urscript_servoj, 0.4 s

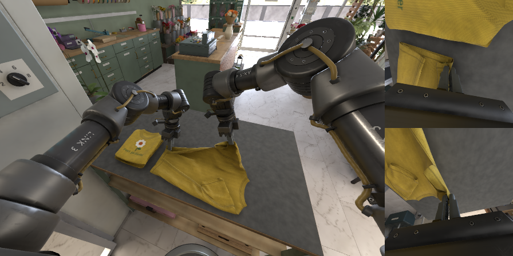R joints 114 -8 -136 77 -69 37 -88, 555 -125 946, -10 -32 -94, 96 -30 0, 5. L joints 93 -1 -134 49 -72 39 32, 590 170 823, -27 9 -96, 92 -28 -29, 4. Torso joints 703. Base. Camera 133 7 1404, 73 7 -68, 10 -100 0
servoj([1.9980, -0.1413, -2.3806, 1.3502, -1.1994, 0.6436, -1.5288]) # right
rq_move(244) # right
servoj([1.6198, -0.0203, -2.3320, 0.8514, -1.2645, 0.6859, 0.5519]) # left
rq_move(246) # left
set_torso([0.703])
set_base([0.000, 0.000, 0.0000])

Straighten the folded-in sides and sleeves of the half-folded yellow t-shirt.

servoj([1.9976, -0.1427, -2.3818, 1.3479, -1.1997, 0.6447, -1.5305]) # right
rq_move(242) # right
servoj([1.6508, 0.1729, -2.1275, 1.1921, -1.1570, 0.3228, 0.7461]) # left
rq_move(243) # left
set_base([0.000, 0.000, -0.0003])
